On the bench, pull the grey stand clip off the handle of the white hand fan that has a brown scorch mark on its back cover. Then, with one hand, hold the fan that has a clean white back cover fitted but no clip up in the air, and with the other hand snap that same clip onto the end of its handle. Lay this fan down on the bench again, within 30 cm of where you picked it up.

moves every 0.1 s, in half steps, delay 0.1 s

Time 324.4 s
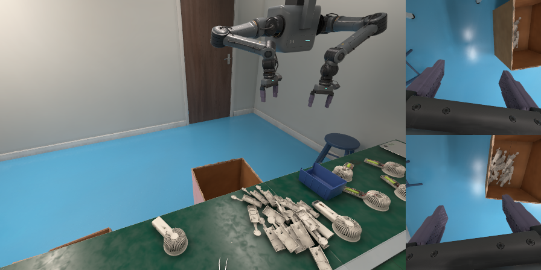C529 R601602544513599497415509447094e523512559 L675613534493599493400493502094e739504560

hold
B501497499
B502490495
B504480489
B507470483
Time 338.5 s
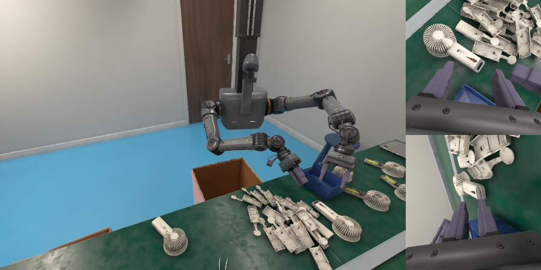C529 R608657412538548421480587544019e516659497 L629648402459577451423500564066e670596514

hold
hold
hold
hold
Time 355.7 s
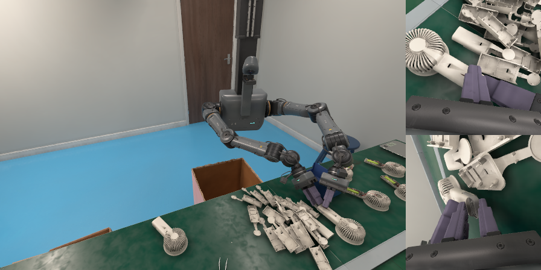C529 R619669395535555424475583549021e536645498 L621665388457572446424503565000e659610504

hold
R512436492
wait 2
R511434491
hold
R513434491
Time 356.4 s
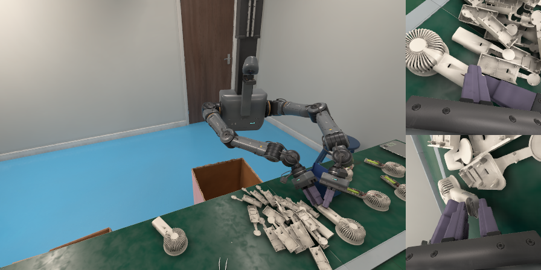C529 R619669395535555424475583550021e536645498 L621665388456572445424503565000e660610504

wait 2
R513434491
hold
R512434490
hold
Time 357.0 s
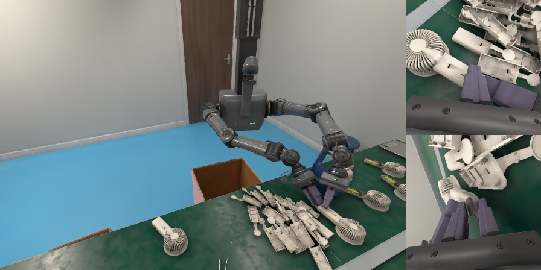C529 R619669395535556425475583550021e536644498 L621665388456571445424503565000e660610504

hold
R513432491
hold
R512432490 L495584522
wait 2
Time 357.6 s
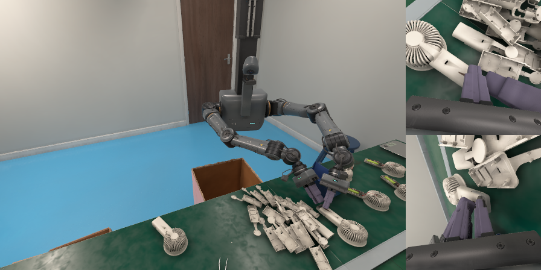C529 R619665393535554423475584548011e536643498 L621667388458576449424502565000e656610502

hold
hold
R506478513 L492548513
R502492525 L494532509
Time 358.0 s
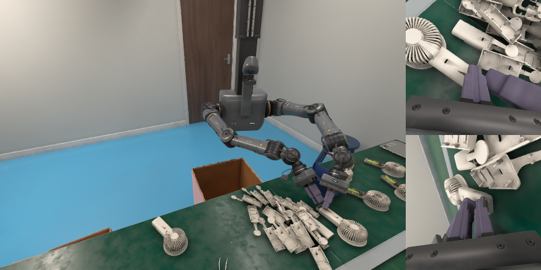C529 R618664394535553423476585547012e534645497 L621667388459576451424501565000e655610502

R500498533492498491500 L497510502
R502502539490496492512 L501490497
R495516525488498493500 L507474496502494506500
R498516511486498493500 L513462494505486511500
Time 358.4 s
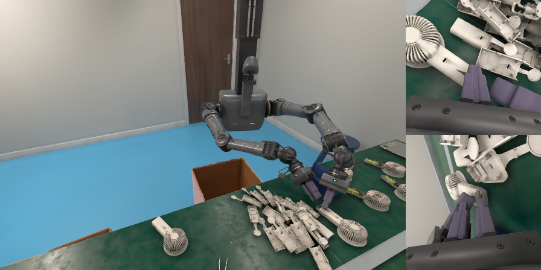C529 R618665400538547420480588542015e525653497 L622666389458577452424499565000e653610502

R502516499485500491500 L516462495508482512500
R506516494486500493500 L519468497510482512500
R506514494491500497500 L517476501512480514500
R504512495496500498500 L514482503510480512500
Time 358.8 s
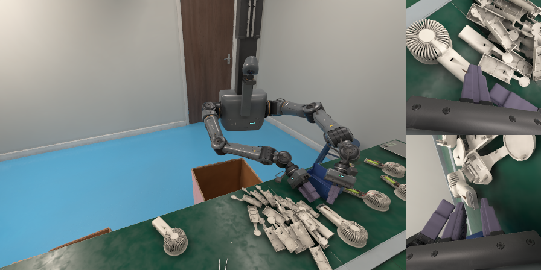C529 R618669400540536416484593532026e522657497 L625658388457577452417488554000e652608502

R502506496 L510486501509482511500
R502502496499500498500 L506490498507486507500
R501502497 L503496498503494505500
hold
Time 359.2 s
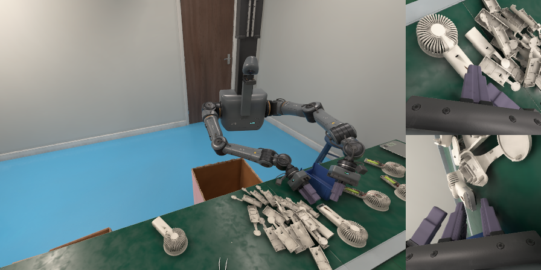C529 R619670399540534415485594531026e523657497 L627656388458577452412479543000e651608502

hold
R500500500
L500500500
hold
R501498497
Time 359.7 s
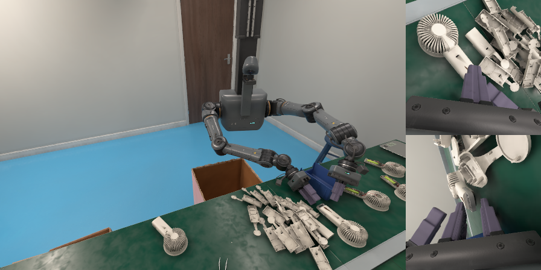C529 R618670399540534415485594531026e522657497 L627656388457576452412478543000e652608502

hold
R502498499
hold
hold
hold
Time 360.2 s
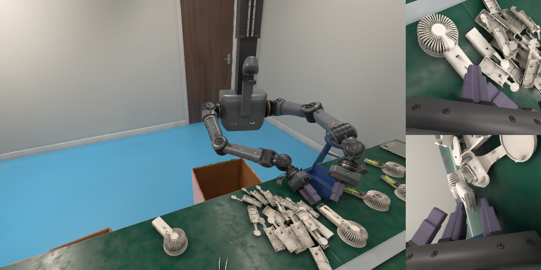C529 R619670398540534415485594531026e523657497 L627656388457576452412478543000e652608502

R501502494 L497488502504494502500
R504504488 L493476504506490506500
R506504484 L493472504
R508502483 L495476503501498502500
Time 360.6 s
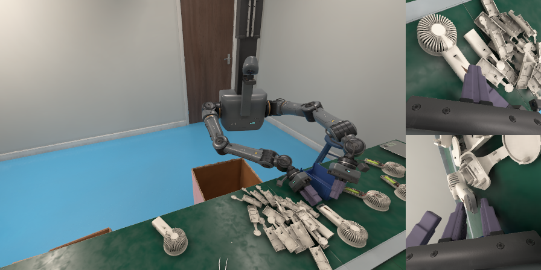C529 R619670396540534415485594531026e525655497 L626652389457577452411475538000e651606502

R510502482 L494478502
R508504480 L494480502
R508504483 L496488501
R506502487
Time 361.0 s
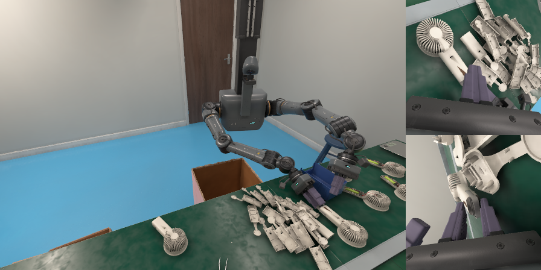C529 R621670393540534415485594531026e530653498 L625648389457577452411474538000e649604502

R503502491
hold
hold
hold
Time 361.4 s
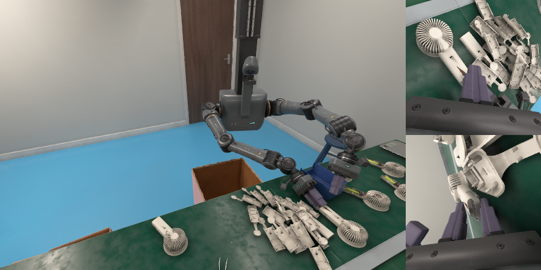C529 R622670392540534415485594531026e532652498 L625648389457577452411474538000e649604502

hold
hold
R500496500 L510490501
R501486497 L518480498
R502474496 L519476497
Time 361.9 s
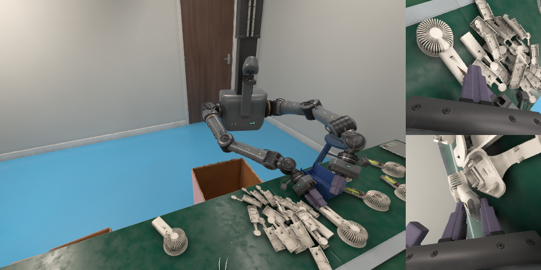C529 R622670392540535415485594531027e532651498 L626646389457577452411474538000e648604502

R504466495 L515478497
R504462492 L511484498
R503460491 L508490497
R504466492 L505494497
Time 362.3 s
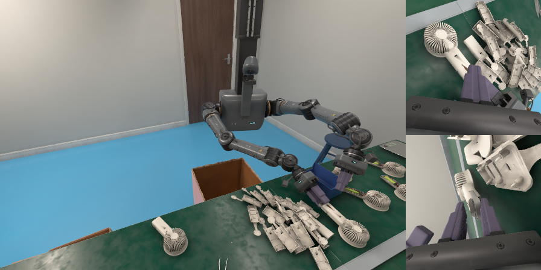C529 R622662390540534415485594531027e534647498 L629642389457577452411474538000e646604502

R504472492500500500473
R503482493
R501490497
R499496498
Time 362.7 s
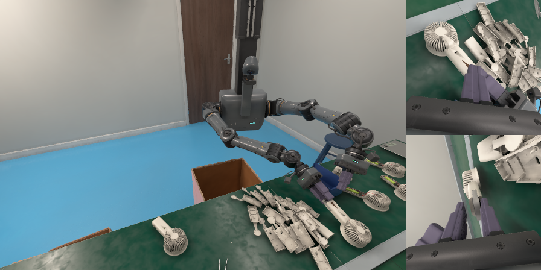C529 R623657389540535415485594531013e536643498 L630642388457577452411474538000e646604501

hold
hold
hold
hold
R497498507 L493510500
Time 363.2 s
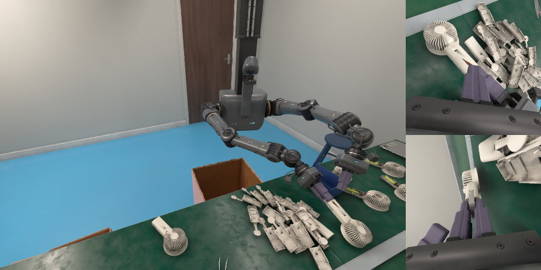C529 R623657389540535415485594531011e536643498 L630642388457577452411474538000e646604501

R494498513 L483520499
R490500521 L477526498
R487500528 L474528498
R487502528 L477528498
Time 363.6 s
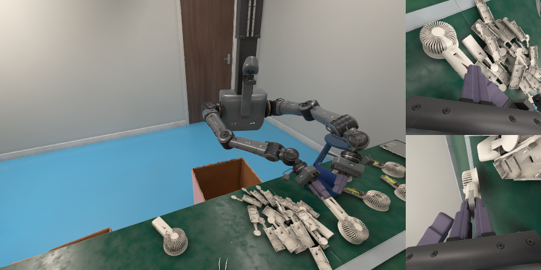C529 R621656394540535415485594531012e530647496 L624648388457577452411474538000e646605501

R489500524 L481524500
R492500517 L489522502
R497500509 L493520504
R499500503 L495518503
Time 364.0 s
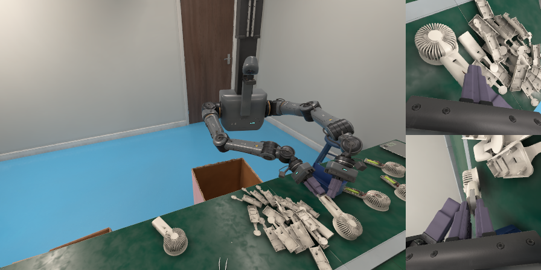C529 R619657397540535415485594531013e525650496 L622653389457577452411474538000e649606501

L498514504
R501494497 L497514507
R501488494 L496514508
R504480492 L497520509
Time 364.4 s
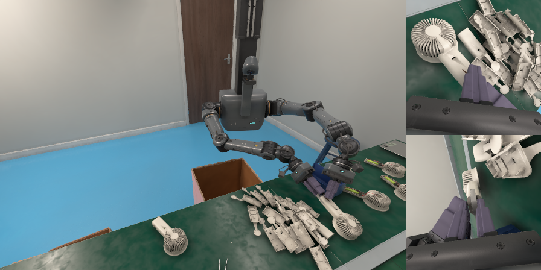C529 R619656397540535416485594532020e525650496 L621654390457576451411474538000e653606502

R504478492 L497524509
R504472492 L495530511
R506472494495500496500
hold
